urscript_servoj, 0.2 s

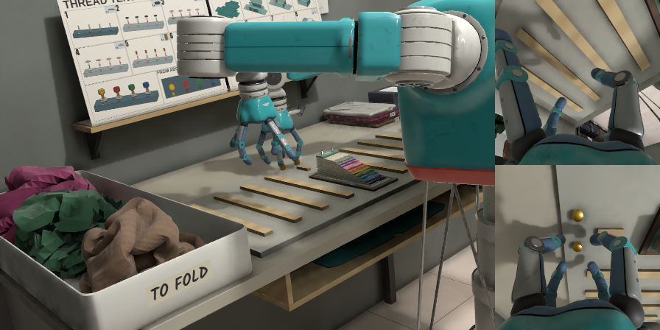R joints 83 16 -75 46 84 -83 -78, 578 -70 43, 0 -1 -100, -55 84 -1, 52, tips 0 -32 123, 33 0 123, 0 33 123, -33 0 123. L joints 90 48 -82 100 -85 80 -33, 462 148 125, 0 -1 -100, -21 -98 1, 57, tips 0 35 124, 97 0 108, 0 -36 123, -95 0 110. Torso joints 414. Base. Camera -318 1101 456, 63 -73 -27, -77 -62 -13
servoj([1.4502, 0.2746, -1.3006, 0.7989, 1.4703, -1.4436, -1.3545]) # right
rq_move(150) # right
set_thumb([0.000, -0.032, 0.123]) # right
set_index([0.033, 0.000, 0.123]) # right
set_middle([0.000, 0.033, 0.123]) # right
set_ring([-0.033, 0.000, 0.123]) # right
servoj([1.5661, 0.8416, -1.4359, 1.7439, -1.4774, 1.3991, -0.5700]) # left
rq_move(139) # left
set_thumb([0.000, 0.035, 0.124]) # left
set_index([0.097, 0.000, 0.108]) # left
set_middle([0.000, -0.036, 0.123]) # left
set_ring([-0.095, 0.000, 0.110]) # left
set_torso([0.414])
set_base([0.000, 0.000, 0.0000])

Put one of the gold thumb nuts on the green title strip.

servoj([1.4388, 0.2685, -1.3034, 0.7903, 1.4636, -1.4326, -1.3590]) # right
rq_move(195) # right
set_thumb([0.000, -0.020, 0.123]) # right
set_index([0.021, 0.000, 0.123]) # right
set_middle([0.000, 0.021, 0.123]) # right
set_ring([-0.021, 0.000, 0.123]) # right
rq_move(138) # left
set_thumb([0.000, 0.036, 0.123]) # left
set_index([0.097, 0.000, 0.109]) # left
set_ring([-0.097, 0.000, 0.109]) # left
